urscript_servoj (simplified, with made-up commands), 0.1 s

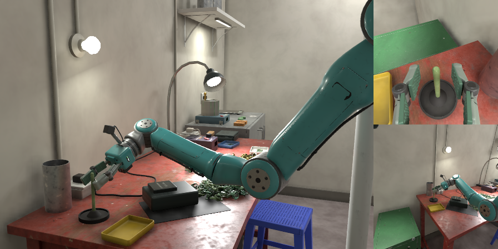R joints 13 30 76 62 -91 108, 1008 43 107, 32 83 -45, 93 -36 0, 46. Camera 462 796 413, 33 -93 -16, -94 -34 0
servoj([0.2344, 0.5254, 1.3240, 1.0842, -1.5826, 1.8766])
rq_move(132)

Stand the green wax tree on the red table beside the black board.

servoj([0.2241, 0.5235, 1.2961, 1.0798, -1.5587, 1.8550])
rq_move(177)
